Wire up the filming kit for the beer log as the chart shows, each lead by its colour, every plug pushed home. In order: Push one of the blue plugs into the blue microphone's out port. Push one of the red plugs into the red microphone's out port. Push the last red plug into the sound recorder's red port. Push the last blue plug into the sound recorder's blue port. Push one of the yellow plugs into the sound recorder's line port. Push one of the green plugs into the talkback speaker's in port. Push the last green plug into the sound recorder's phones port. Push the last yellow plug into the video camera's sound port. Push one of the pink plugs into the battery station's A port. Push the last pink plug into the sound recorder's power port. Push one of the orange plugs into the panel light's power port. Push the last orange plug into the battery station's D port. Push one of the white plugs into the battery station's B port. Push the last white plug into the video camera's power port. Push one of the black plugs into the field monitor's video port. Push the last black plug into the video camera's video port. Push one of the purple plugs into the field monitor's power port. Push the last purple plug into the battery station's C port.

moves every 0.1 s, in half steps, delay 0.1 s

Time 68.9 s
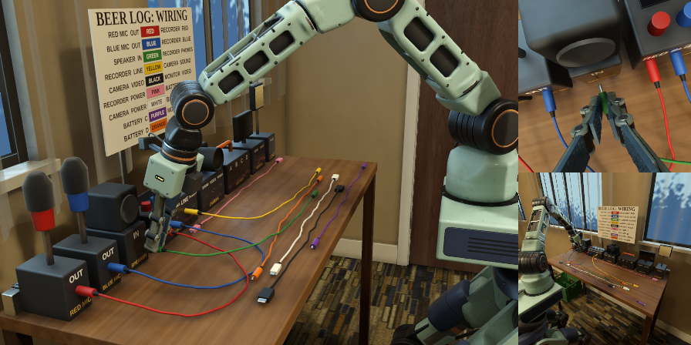C517 R449600477468594514538500593010e547493478

R492502506
R489500505
R491500504
R491500504
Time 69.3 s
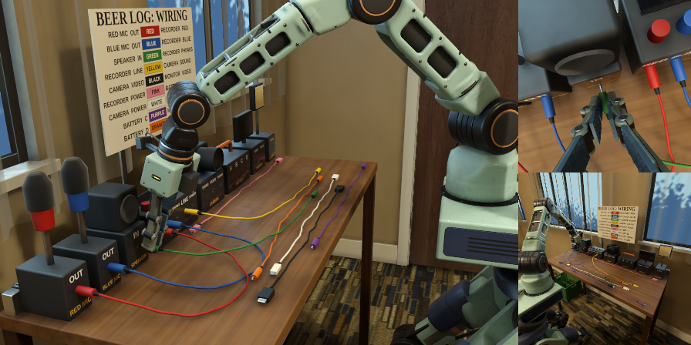C517 R447600478468594514538500593010e546494479

R489500505
R488500503
R487500504
R483500506
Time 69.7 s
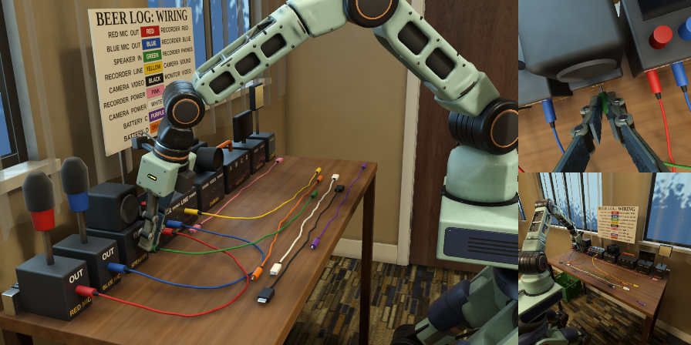C517 R446600479469594514538499593010e544495480

R483500506
R482498509
R480498509
R476498509
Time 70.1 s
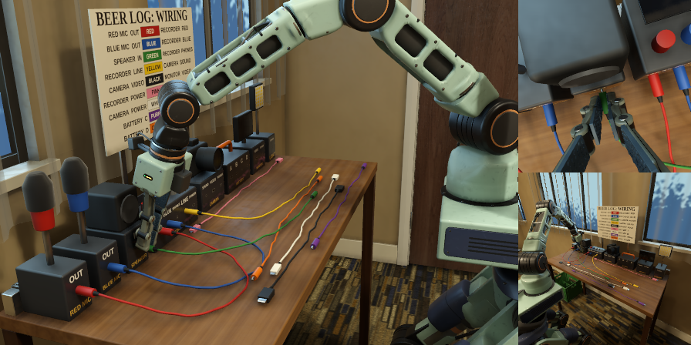C517 R444601479470594513538499593010e543497480

R476500509
R474498510
R498502501501500502500
R500500500500500504500
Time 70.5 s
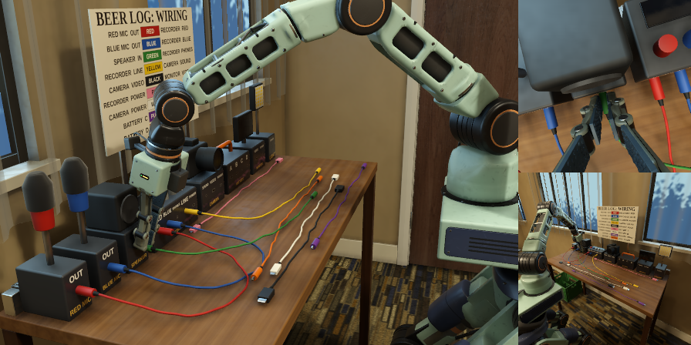C517 R443601480471595513538499593010e541498481

hold
hold
hold
hold
R498498501501500502512
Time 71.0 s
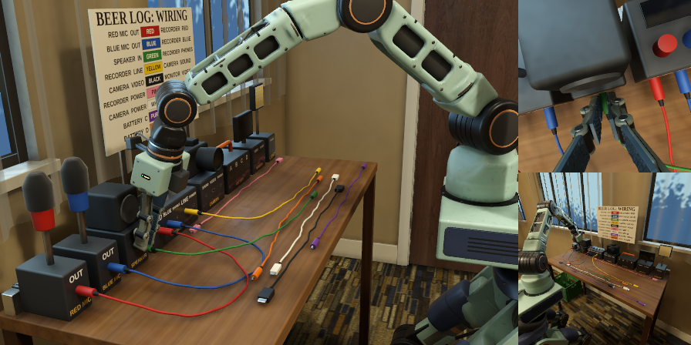C517 R443601480470594513538499593010e542497481

R498498501502500504500
hold
R500500500
hold
